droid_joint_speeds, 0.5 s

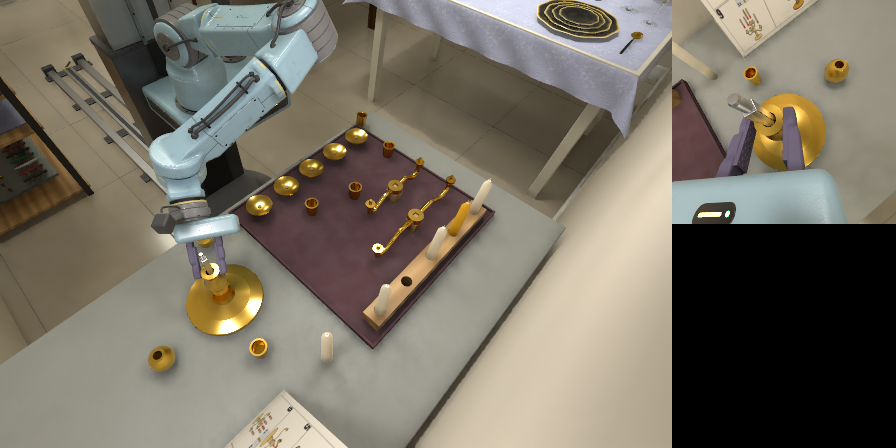R joints -14 69 -74 116 -21 -68 -79, 576 -334 118, 71 -43 -56, -52 -85 1, 31. Torso joints 480. Camera 942 -390 684, -39 42 -82, 72 70 2

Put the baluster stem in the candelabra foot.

[0.02, 0.07, 0.06, 0.00, 0.11, -0.02, -0.04, 1.00, 0.000]
